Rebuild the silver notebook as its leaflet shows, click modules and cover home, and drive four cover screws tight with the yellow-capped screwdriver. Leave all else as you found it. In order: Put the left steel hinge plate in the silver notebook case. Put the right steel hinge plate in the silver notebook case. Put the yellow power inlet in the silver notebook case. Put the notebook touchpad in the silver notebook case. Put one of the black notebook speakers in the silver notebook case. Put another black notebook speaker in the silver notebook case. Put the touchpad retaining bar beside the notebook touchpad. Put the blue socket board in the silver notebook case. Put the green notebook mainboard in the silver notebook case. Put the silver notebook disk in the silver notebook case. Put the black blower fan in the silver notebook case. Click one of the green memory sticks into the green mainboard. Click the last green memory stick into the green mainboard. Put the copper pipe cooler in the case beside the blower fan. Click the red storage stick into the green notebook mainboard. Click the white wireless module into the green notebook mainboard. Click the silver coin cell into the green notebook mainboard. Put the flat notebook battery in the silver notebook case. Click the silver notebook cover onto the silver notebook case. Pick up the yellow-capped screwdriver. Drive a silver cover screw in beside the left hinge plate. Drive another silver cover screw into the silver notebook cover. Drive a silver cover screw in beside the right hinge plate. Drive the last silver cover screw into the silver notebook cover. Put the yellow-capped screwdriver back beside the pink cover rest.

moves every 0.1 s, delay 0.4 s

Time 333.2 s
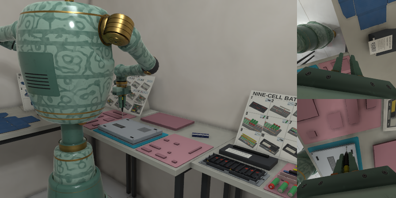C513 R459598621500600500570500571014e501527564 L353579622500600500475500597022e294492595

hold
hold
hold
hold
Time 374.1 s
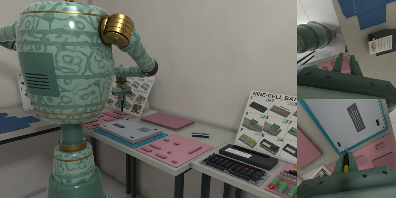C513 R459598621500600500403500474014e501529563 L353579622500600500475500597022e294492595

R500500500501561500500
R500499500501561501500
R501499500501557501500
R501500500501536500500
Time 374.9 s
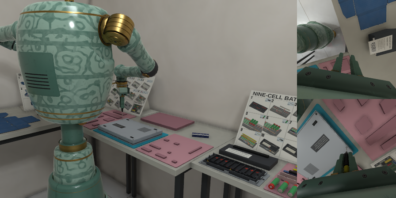C513 R459598621500600500481500598014e500531562 L353579622500600500475500597022e294492595

hold
hold
R500498500500476500500
R500497499500451500500
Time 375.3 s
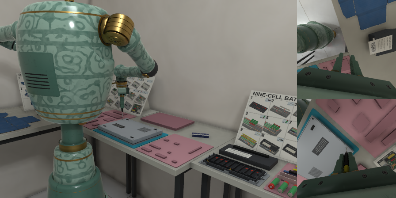C513 R459598621500600501483499598014e500531562 L353579622500600500475500597022e294492595

R501497499499440500500
R501498500499440499500
R500499501499440500500
R500499500499440500500
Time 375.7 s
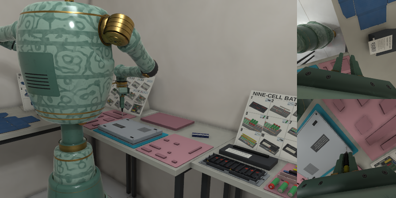C513 R459598620499600501441499581014e501531562 L353579622500600500475500597022e294492595

R500499500500439500500
R500499499500439500500
R500500499500440499500
R500500500500439499500
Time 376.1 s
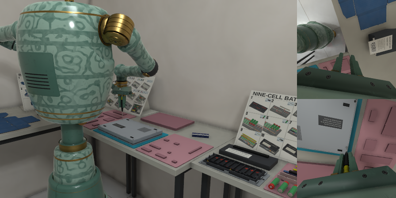C513 R459597621500600499400500506014e501530563 L353579622500600500475500597022e294492595

R500500500500439499500
R500499500499440500500
R500499500499440500500
R500500500500439500500
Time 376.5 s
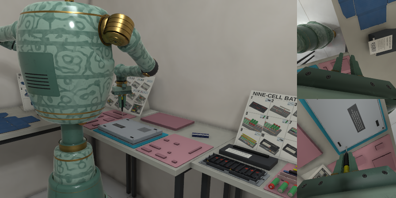C513 R459597621500600500433500426014e501530563 L353579622500600500475500597022e294492595

R501500499501439500500
R501500499500439500500
R500500500500439500500
R499500500500440500500
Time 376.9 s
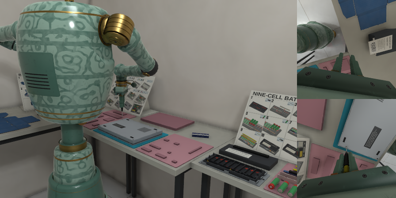C513 R459597621500600500515500401014e501529563 L353579622500600500475500597022e294492595

R500499500500440500500
R500499500500439500500
R500499500500439500500
R500500500499443499500
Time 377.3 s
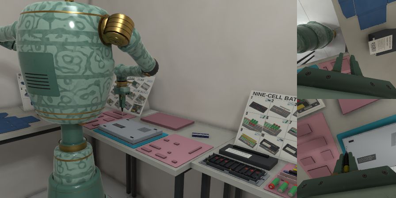C513 R459597621500600500580500439014e501529563 L353579622500600500475500597022e294492595

R500500500500464499500
R499500500500486500500
hold
R500499500
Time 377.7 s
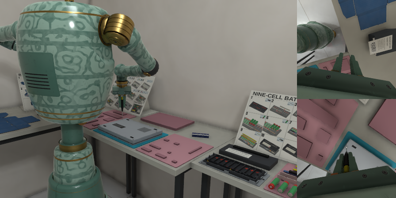C513 R459597621500600500596500529014e501529563 L353579622500600500475500597022e294492595

R500499500500500500500
hold
hold
hold
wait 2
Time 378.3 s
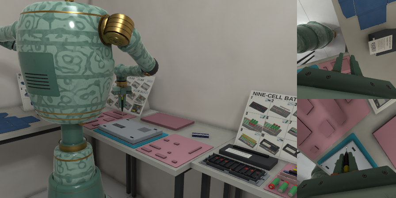C513 R459597621500600500594500534014e501529563 L353579622500600500475500597022e294492595

hold
R500501499500487500500
R500502499500475500500
R500502499500470500500
R500501500500475500500
R500500500500506500500
R500500499500541500500
R500500499501558500500
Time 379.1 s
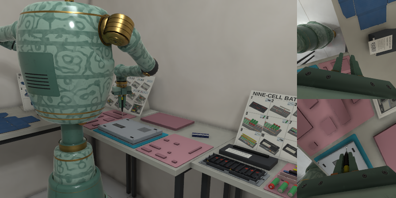C513 R459598621500600500581500559014e501529563 L353579622500600500475500597022e294492595

R501500499501560500500e502498501
R501500500501560500500
R501499500500561500500
R500500499500561501500
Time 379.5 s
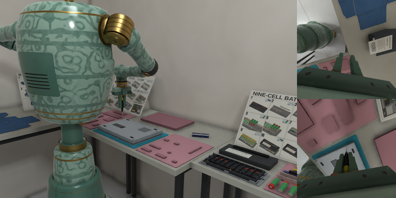C513 R459598621500600500594500533014e501530563 L353579622500600500475500597022e294492595

R500500499500561501500
R501499499500560500500
R500500500500560500500
R499500500500561500500
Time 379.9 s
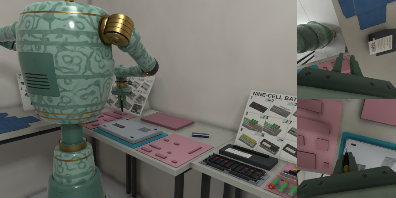C513 R459598621500600500585500448014e501529563 L353579622500600500475500597022e294492595

R499500500500561500500
R500500499500561500500
R500499499500561500500
R500499499500561500500
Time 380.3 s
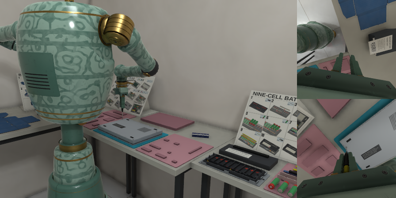C513 R459598621500600500514500401014e501530563 L353579622500600500475500597022e294492595

R500500500501561500500
R500500500501561500500e501499501
R500499499501561500500
R500499500501561500500
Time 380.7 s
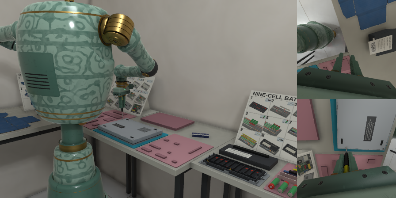C513 R459598621500600499432500427014e500530562 L353579622500600500475500597022e294492595

R500500500501561501500
R500500500501561501500
R500500499500560501500
R500500500500561501500
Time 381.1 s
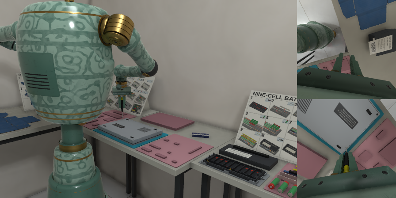C513 R459598620500600500400500507014e501530562 L353579622500600500475500597022e294492595

R500500500500557500500
R500500500500536500500
R500500499500514500500
hold
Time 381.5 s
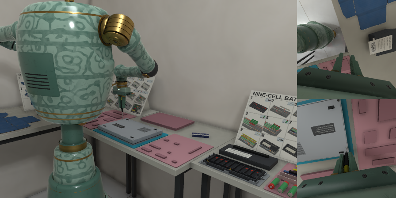C513 R459598621499600500442500582014e500531562 L353579622500600500475500597022e294492595

hold
hold
hold
hold
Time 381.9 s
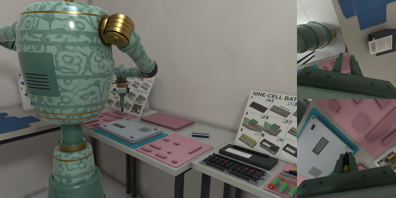C513 R459598621500600500483500598014e500531562 L353579622500600500475500597022e294492595

R500498500500476500500
R500497500500451500500
R500497500500440500500
R500498500499444500500
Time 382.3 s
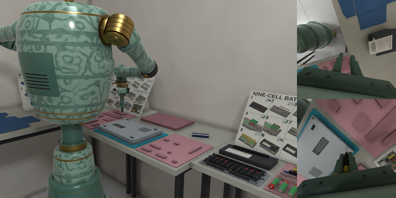C513 R459598621500600500482500598014e500531562 L353579622500600500475500597022e294492595

R500499500499464500500
hold
hold
hold
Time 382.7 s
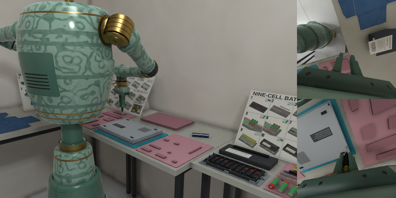C513 R459597621499600500425500566014e501531562 L353579622500600500475500597022e294492595

hold
hold
hold
R500499499500499500500
hold
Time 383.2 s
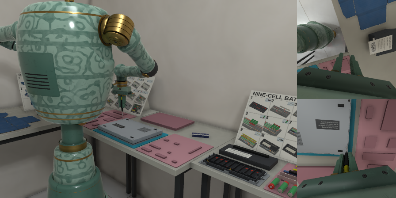C513 R459597621499600499413500549014e500531562 L353579622500600500475500597022e294492595

R500500500500489500500
R500500500500466499500
R500500500500447499500
R500500499500440500500
R501500499500440500500
R501500499500439500500
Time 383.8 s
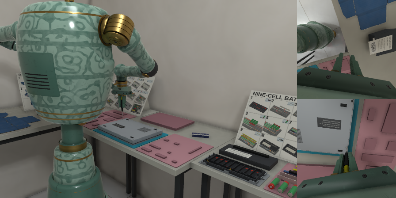C513 R459597621500600499402500518014e500531562 L353579622500600500475500597022e294492595

R500500500500440500500
R500500500500439500500
R501499500500439499500
R501499500500439499500
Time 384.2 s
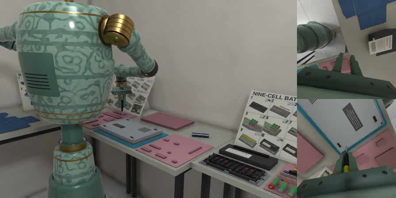C513 R459598620500600500423500436014e501531562 L353579622500600500475500597022e294492595

R500500500500440500500
R500500500499440500500
R500500500499439500500
R500500501500439500500
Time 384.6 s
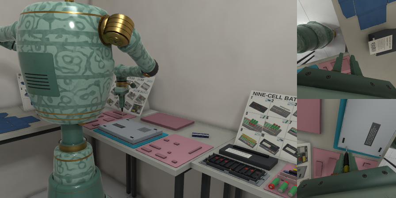C513 R459598621500600500491500400014e501530562 L353579622500600500475500597022e294492595

R500500500500439500500
R500500500500440500500
R499500500500439500500
R499500500500439499500
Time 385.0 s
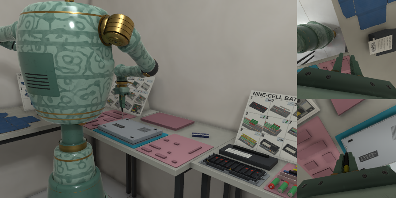C513 R459598621500600500572500430014e501530563 L353579622500600500475500597022e294492595

R499500500500439499500
R499500499500439500500
R500500499500462500500
R501500499500508500500
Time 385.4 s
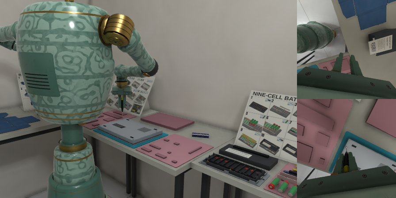C513 R459598621500600500599500511014e501530563 L353579622500600500475500597022e294492595

R501500500500545501500
R500500500500558501500
R500500499500560500500
R500500499500561500500
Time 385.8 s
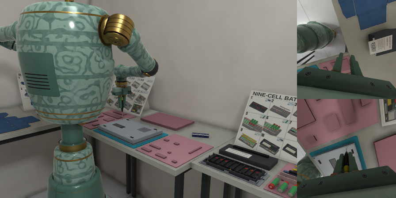C513 R459598621500600501585500553014e501530563 L353579622500600500475500597022e294492595

R501500500500560500500e501498501
R501499500500560500500
R501499500500561500500
R500500499500561500500
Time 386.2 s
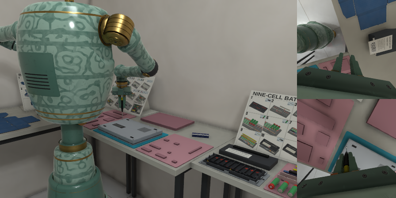C513 R459598621500600500595500470014e501530562 L353579622500600500475500597022e294492595

R500500499500561500500
R499499499500560500500
R499500499500560500500
R499500499500561499500
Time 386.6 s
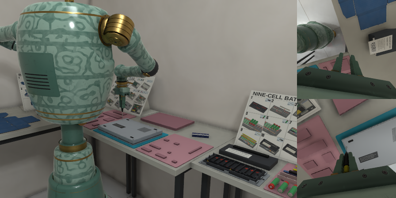C513 R459598621500600500537500407014e501530563 L353579622500600500475500597022e294492595

R500499500501561499500
R500499500501561500500
R500500499501561501500
R500500499501561501500
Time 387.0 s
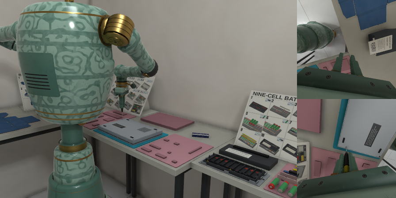C513 R459598621501600499442500419014e500531563 L353579622500600500475500597022e294492595

R500500499501561500500
R500500500500560501500e500498500
R500500500500560501500
R500500500500561501500
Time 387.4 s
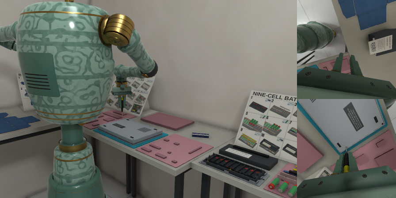C513 R459598621500600500401500483014e500531562 L353579622500600500475500597022e294492595

R500500500500561500500
R500500500500561500500
R500500500500550500500
R500500500500526500500
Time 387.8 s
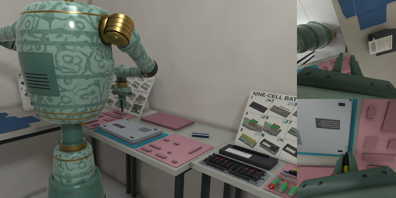C513 R459598621499600500432500574014e500531562 L353579622500600500475500597022e294492595

R500500499500508500500
hold
hold
hold
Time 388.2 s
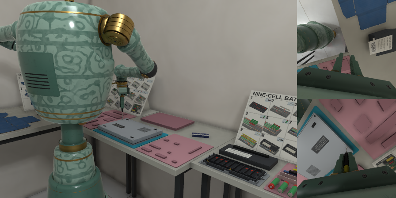C513 R459598621500600500482500598014e500532562 L353579622500600500475500597022e294492595

hold
hold
R500498500500475500500
R500497500500450500500
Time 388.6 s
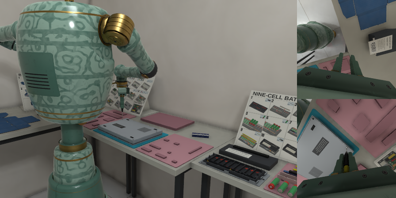C513 R459598621499600500483500599014e500532562 L353579622500600500475500597022e294492595

R500497500500440500500
R500498499499440499500
R500499499499440499500
R500499500500440500500
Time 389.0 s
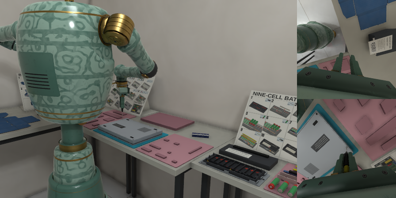C513 R459598621499600500450500587014e500531562 L353579622500600500475500597022e294492595

R500499500500440500500
R501500499500440500500
R501500499500439500500
R501500500500439500500
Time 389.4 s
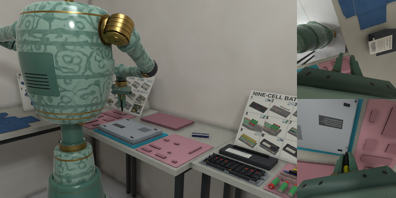C513 R459597621500600500401500517014e500531562 L353579622500600500475500597022e294492595

R500499500500439499500
R500499500500440499500
R500499500499440500500
R500500500499439500500
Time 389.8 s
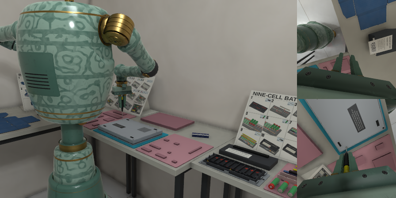C513 R459597621500600500433500426014e501531562 L353579622500600500475500597022e294492595

R500500501500439500500
R500500501500439500500
R500499500500440500500
R500499500500440499500
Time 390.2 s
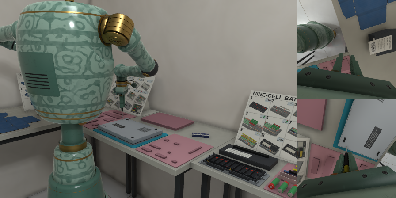C513 R459597621500600500503500400014e501530562 L353579622500600500475500597022e294492595

R500499500500439499500
R499500500499439500500
R499500499499439500500
R500500499500443500500
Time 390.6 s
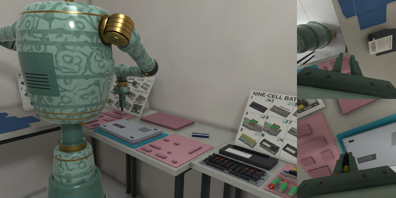C513 R459597621500600500580500439014e501530563 L353579622500600500475500597022e294492595

R500499499500464500500
hold
R500500500500498500500
R500500500
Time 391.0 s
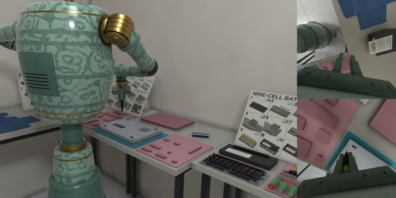C513 R459597621500600500598500522014e501529563 L353579622500600500475500597022e294492595

hold
hold
hold
hold
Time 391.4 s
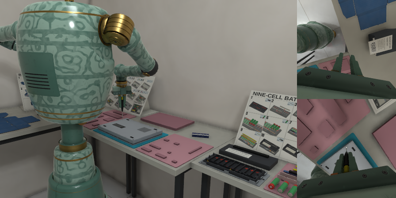C513 R459597621500600500594500533014e501529563 L353579622500600500475500597022e294492595

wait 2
R500501500500487500500
R500502499500474500500
R500502499500469500500
R500501500500475500500
R501500500500507501500
R501500500500541501500
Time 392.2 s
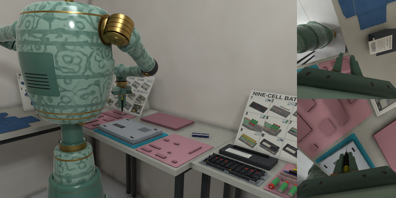C513 R459598621500600500587500550014e501530563 L353579622500600500475500597022e294492595

R501500500500557500500
R500499500500560500500
R500499500500560500500
R500500500500560500500
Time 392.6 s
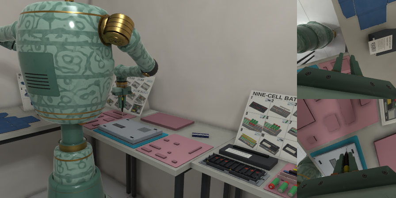C513 R459598621499600500594501533014e501530562 L353579622500600500475500597022e294492595

R500500499500561499500
R500499499500561499500e501498501
R500499499501561499500
R501500499501560500500
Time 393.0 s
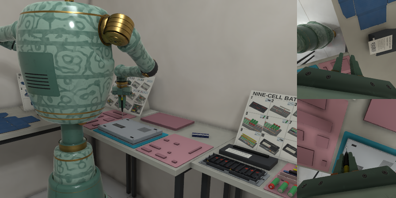C513 R459598621499600500591500458014e500530562 L353579622500600500475500597022e294492595

R500500499501561500500
R500499499501561500500
R500499499500561500500
R500500499500560501500
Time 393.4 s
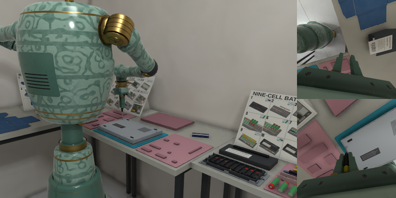C513 R459598621500600500514500401014e500530562 L353579622500600500475500597022e294492595

R499500499501561501500
R500500500501561501500
R500499500500560501500
R500500500500561501500
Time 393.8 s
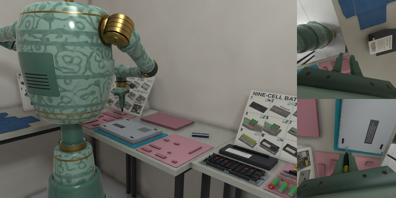C513 R459598621500600500432500427014e500531562 L353579622500600500475500597022e294492595

R499500500500561500500
R500500500500561500500e500499501
R500499500500560500500
R500499500500561500500
